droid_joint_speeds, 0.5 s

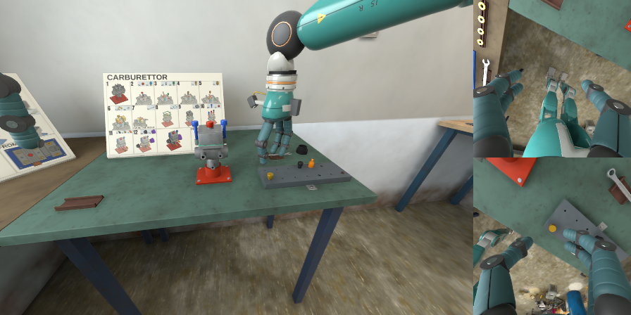R joints 90 46 -86 79 -86 75 -79, 535 -156 101, 0 0 -100, 64 -77 0, 49, tips 0 -39 146, 12 25 147, -12 27 147. L joints 85 79 -66 125 -81 87 -4, 370 239 222, 1 -1 -100, 35 -94 1, 95, tips 0 56 146, 12 -55 147, -12 -56 147. Torso joints 480. Base. Head -9 29. Camera 198 -14 282, 87 -13 -48, -15 -99 0

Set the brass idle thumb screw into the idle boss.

[-0.07, -0.01, 0.02, -0.01, -0.06, -0.03, -1.35, 0.85, 0.000, 0.040, -0.008, 0.000, -0.028, -0.006, 0.000, -0.021, -0.006, 0.00, 0.00, 0.00, 0.00, 0.00, 0.00, 0.00, 0.25, 0.000, 0.000, 0.000, 0.000, 0.000, 0.000, 0.000, 0.000, 0.000, 0.000, 0.000, 0.000, 0.000, 0.00, 0.00]
